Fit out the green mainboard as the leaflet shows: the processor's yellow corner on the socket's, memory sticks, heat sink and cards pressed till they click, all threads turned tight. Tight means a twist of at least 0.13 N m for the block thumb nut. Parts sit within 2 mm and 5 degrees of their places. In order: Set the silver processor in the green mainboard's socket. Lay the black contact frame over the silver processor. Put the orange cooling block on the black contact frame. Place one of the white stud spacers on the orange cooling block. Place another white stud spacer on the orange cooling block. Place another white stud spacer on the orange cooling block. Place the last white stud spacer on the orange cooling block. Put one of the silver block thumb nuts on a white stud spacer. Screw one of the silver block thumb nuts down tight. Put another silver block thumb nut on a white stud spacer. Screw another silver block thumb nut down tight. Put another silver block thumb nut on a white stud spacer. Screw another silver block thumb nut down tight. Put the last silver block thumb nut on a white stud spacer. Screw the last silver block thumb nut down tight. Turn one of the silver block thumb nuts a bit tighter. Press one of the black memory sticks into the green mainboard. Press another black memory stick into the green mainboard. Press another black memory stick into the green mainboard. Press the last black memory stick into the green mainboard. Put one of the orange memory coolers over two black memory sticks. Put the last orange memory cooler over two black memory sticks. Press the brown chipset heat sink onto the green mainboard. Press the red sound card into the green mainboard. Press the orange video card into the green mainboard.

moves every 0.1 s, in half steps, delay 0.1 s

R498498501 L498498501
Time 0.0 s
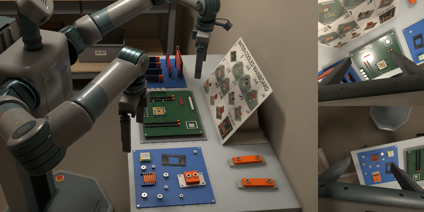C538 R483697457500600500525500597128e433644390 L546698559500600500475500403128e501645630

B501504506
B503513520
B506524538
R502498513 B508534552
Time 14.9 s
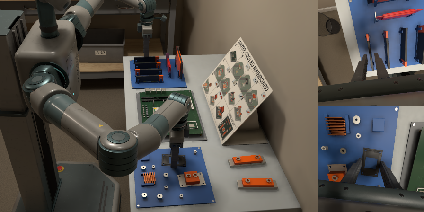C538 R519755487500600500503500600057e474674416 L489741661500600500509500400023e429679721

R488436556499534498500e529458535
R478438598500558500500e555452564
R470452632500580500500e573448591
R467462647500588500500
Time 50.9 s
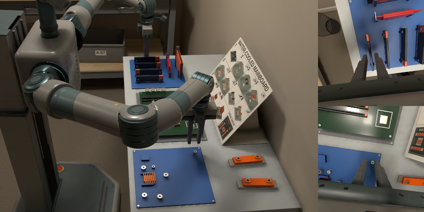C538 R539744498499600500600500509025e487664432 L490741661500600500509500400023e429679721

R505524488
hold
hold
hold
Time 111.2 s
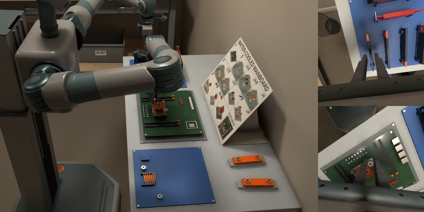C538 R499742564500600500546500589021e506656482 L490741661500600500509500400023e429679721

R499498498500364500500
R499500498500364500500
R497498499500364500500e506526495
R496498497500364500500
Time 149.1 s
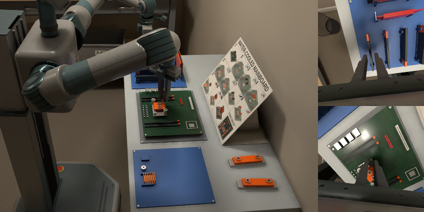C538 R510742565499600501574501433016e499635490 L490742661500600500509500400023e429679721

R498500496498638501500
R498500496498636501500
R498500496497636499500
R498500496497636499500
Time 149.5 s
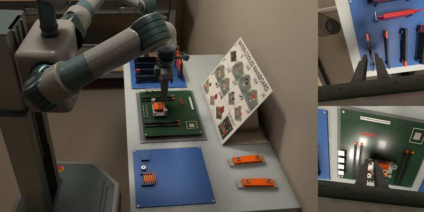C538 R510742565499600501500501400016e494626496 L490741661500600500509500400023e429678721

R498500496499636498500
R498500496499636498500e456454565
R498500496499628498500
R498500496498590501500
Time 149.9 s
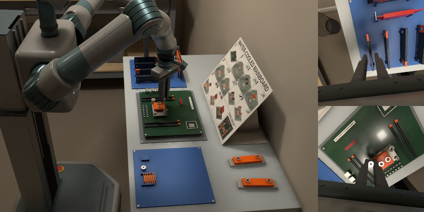C538 R510742565500600501427501432016e487618505 L489741661500600500509500400023e429678721

R498500496498546501500
hold
hold
hold
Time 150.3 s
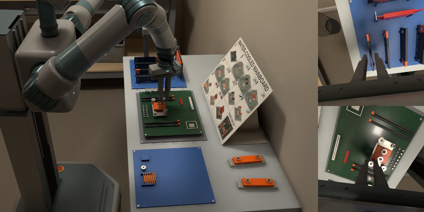C538 R510742565500600500406500466016e483614511 L490742661500600500509500400023e429678721

R499498498500500500500
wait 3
R499498498500452500510
R499500498500406500505
R498500496500372500500
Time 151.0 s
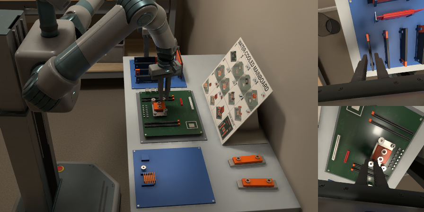C538 R510742565500600500408500461024e483615510 L489741661500600500509500400023e429678721

R502500495500364500500
R499498498502364499500
R498498501502364499500
R496498500502364499500
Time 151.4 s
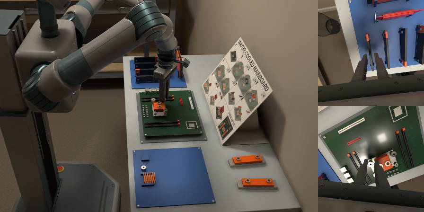C538 R511742565500600500463500407021e491623500 L490741661500600500509500400023e429678720

R497498499500364500500
R497498499500364500500e529552469
R499498498500364500500
R496500497500364500500
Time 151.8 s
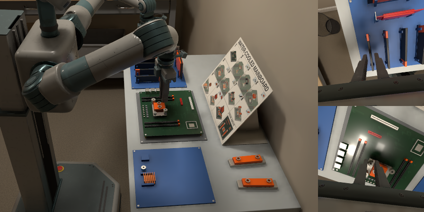C538 R511742565500600500544500410021e497632492 L490741661500600500509500400023e429679721

R496498497500364500500e524548477
R496500497500364500500
R497498499500364500500
R497500499500364500500e518544486
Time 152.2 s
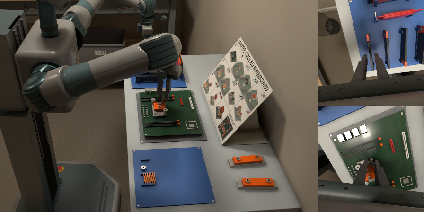C538 R510742565500600500596500471021e501640488 L490741661500600500509500400023e429678721

R499498498500364500500
R498498496500364500500e514538488
R496498497501364502500
R498498496500364500500e512536489
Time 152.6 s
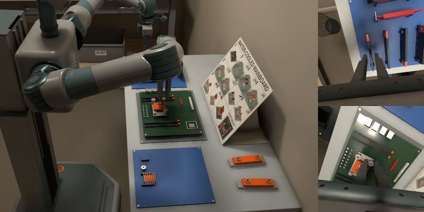C538 R510742565500600500586500551021e504647485 L490741661500600500509500400023e429679721

R499500498500364500500
R499498498500362500500e509532495
R497498499500362500500
R497498499500364500500
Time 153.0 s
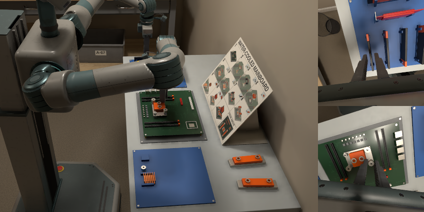C538 R510742565500600500520500598021e506653483 L490742661500600500509500400023e429678721

R498500496500364500500e509532495
R499500498500364500500
R499498498500364500500
R497498499500364500500e506526499
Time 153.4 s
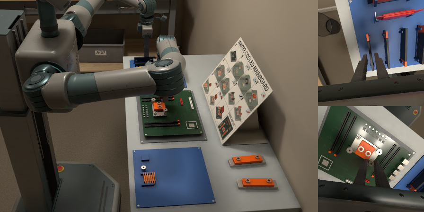C538 R510742565500600500441500581021e507659482 L490741661500600500509500400023e429678721

R499498498500370500500
R497498499500408500500
hold
hold
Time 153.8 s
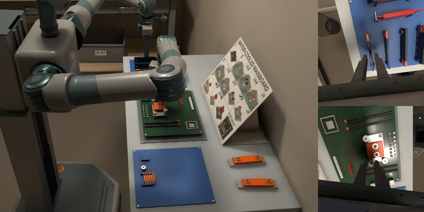C538 R510742565500600500402500518021e508663481 L490742661500600500509500400023e429678721

hold
hold
hold
R498498496
R498498496500524500491
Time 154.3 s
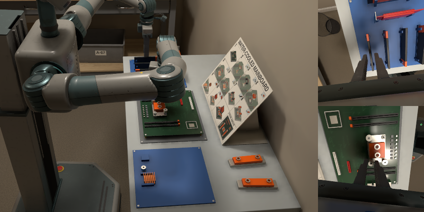C538 R510742565500600500401500513021e508663481 L490741661500600500509500400023e429678721

R498498496500568500500e497486504
R499500498499608498500
R499500498499630498500
R499500498500636500493e495474507
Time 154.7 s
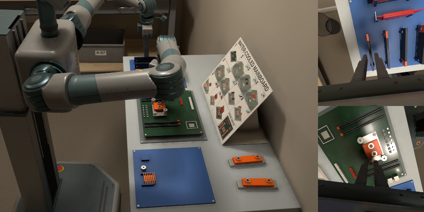C538 R510742565500600500415500553017e508661481 L489741661500600500509500400023e429678721

R499498498500636500500
R499498498500636500500
R499498498500636500500
R499498498499638498500e491468509
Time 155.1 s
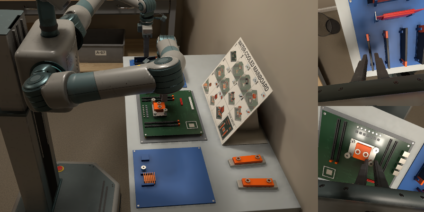C538 R510742565499600500481500598017e507657482 L489742661500600500509500400023e429678721

R498498496499638498500
R498498496499636498500
R498498496499636498500e489466514
R498498496500636500500
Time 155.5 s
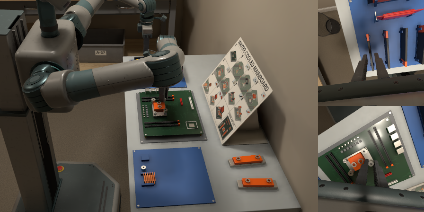C538 R510742565500600500560500580017e505651483 L490742661500600500509500400023e429679721

R498498496500636500500e488462515
R498498496500636500500
R498498496500638500500
R498498496498638501500e485460523
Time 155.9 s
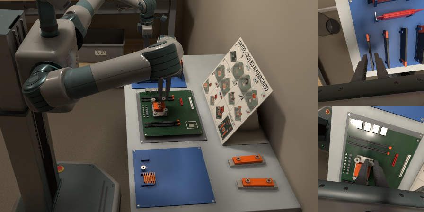C538 R510742565499600501599500510017e503645485 L490741661500600500509500400023e429678721

R498498496498636501500
R498498496498636501500
R498498496499636498500e478456531
R498498496499636498500
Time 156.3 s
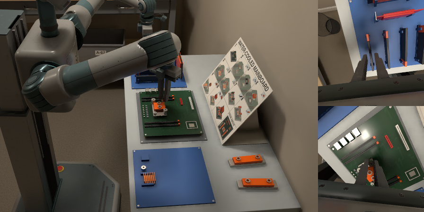C538 R510742565499600501574501433017e500638489 L490742661500600500509500400023e429678721

R498498496499636498500e472450539
R498498496498638501500
R498498496498638501500
R498498496498636501500e466450553
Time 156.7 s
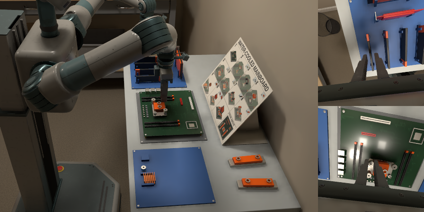C538 R510742565500600501501501400017e495629494 L490741661500600500509500400023e429678721

R498498496499636498500
R498498496497636499500
R498498496497636499500
R499498498497612499500
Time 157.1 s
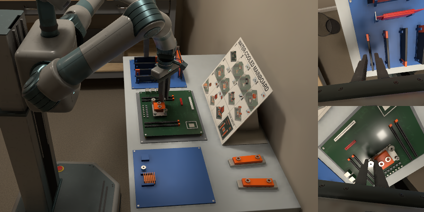C538 R510742565500600501427500432017e489620503 L489742661500600500509500400023e429678721

R499498498497568499500
hold
R499498498500506500500
hold
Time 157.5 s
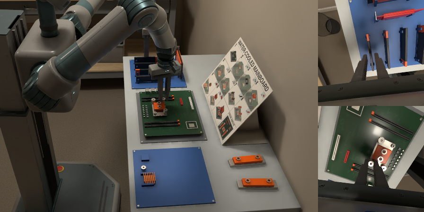C538 R510742565500600500406500466017e484615510 L489742661500600500509500400023e429678720

hold
R499498498500454500510
R499498498500408500504
R499498498500374500500
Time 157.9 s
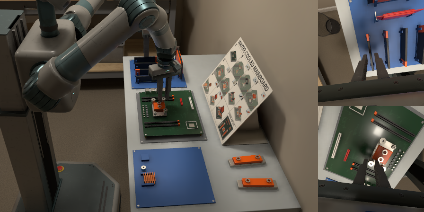C538 R510742566500600500411500454027e484615509 L489741661500600500509500400023e429678721

R499500494500364500500
R496500497503362501500
R497498499503364501500
R497498499500364500500
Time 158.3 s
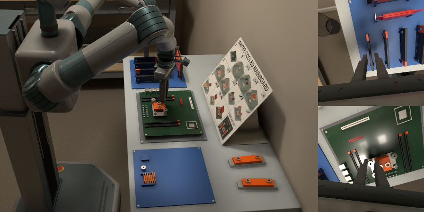C538 R510742565500600500473500404021e492623499 L490741661500600500509500400023e429678721

R499498498500364500500
R499498498500364500500e529552469
R499498498502364499500
R497498499502364499500
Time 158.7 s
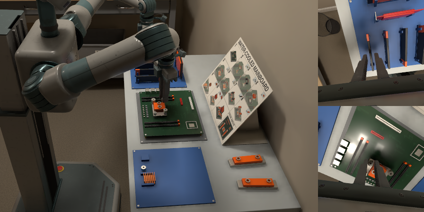C538 R511742565500600500553500415021e498633492 L490741661500600500509500400023e429678721

R496500497500364500500e522548478
R496500497500364500500
R499500498500364500500
R499498498500364500500e516542487
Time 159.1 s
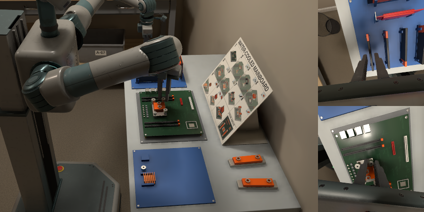C538 R510742565500600500598500481021e501641487 L490741661500600500509500400023e429678721

R497498499500364500500
R497498499500362500500
R496500497500364500500e513538491
R498500496500364500500
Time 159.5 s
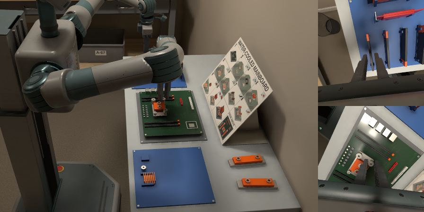C538 R510742565500600500580500560021e504648484 L490741661500600500509500400023e429679721

R498498496500364500500
R497498499500362500500e511536495
R499498498500364500500
R499498498500364500500e508528498
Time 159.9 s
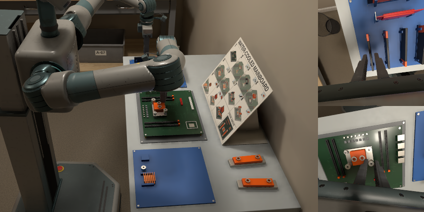C538 R510742565500600500510500600021e506654482 L490741661500600500509500400023e429678721

R499498498500364500500
R497498499500362500500
R497500499500364500500e506528499
R499500498500364500500
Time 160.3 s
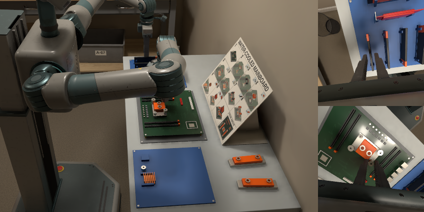C538 R510742565500600500433500574021e507659481 L490741661500600500509500400023e429678721

R498500496500372500500
R498498496500408500500
hold
R497498499
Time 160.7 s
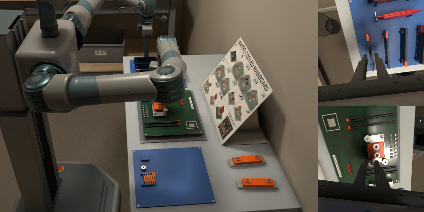C538 R510742565500600500401500515021e508664481 L490741661500600500509500400023e429679721

hold
hold
hold
hold
R499498498502546499491e497486504
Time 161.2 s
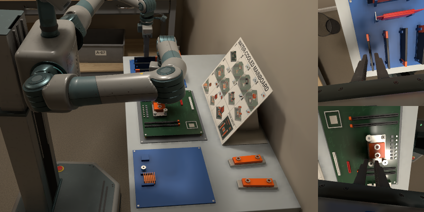C538 R510742565500600500401500513021e508664481 L490741661500600500509500400023e429679721

R499498498501592497500
R499498498499626498500
R499498498500634500500
R499498498500636500500e495474507
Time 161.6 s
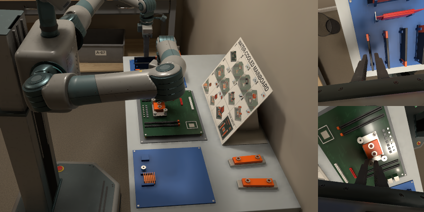C538 R510742565500600500415500553017e508661481 L489741661500600500509500400023e429679721

R499498498500636500493
R499498498500638500500
R499498498499638498500e493472508
R498498496499636498500
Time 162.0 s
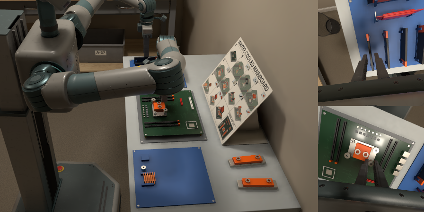C538 R510742565500600500481500598017e507657482 L489741661500600500509500400023e429678721

R498498496499636498500e490466512
R498498496500636500500
R498498496500638500500e489464514
R498498496500636500500
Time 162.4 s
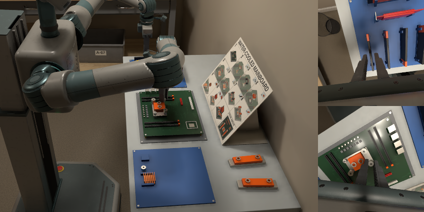C538 R510742565500600500560500580017e505651483 L490742661500600500509500400023e429679721

R498498496500636500500
R498498496500636500500e487462518
R498498496500638500500
R498498496498638501500
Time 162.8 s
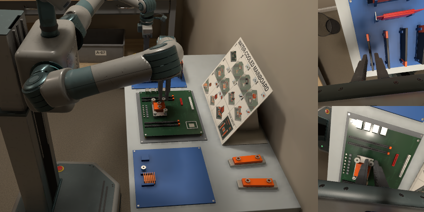C538 R510742565500600500599500510017e503645485 L490741661500600500509500400023e429678721

R498498496498636501500e483460524
R498498496498636501500
R498498496500636500500
R498498496500638500500e476454532
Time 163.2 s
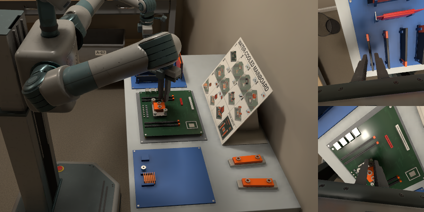C538 R510742565499600500574501433017e500638489 L490742661500600500509500400023e429679721

R498498496500636500500
R498498496500636500500
R498498496497636499500
R498498496497638499500
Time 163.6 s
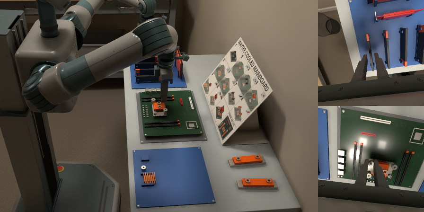C538 R510742565500600501501501400017e495629494 L490741661500600500509500400023e429679721

R498498496497638499500
R498498496498636501500e460450563
R498498496500628500500
R499498498497590499500
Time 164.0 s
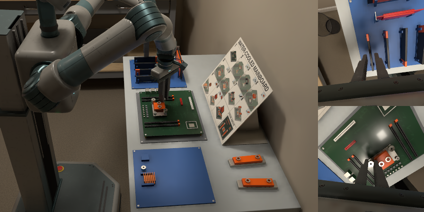C538 R510742565500600501427500432017e489620502 L490741661500600500509500400023e429679721

R499498498497546499500
hold
hold
hold
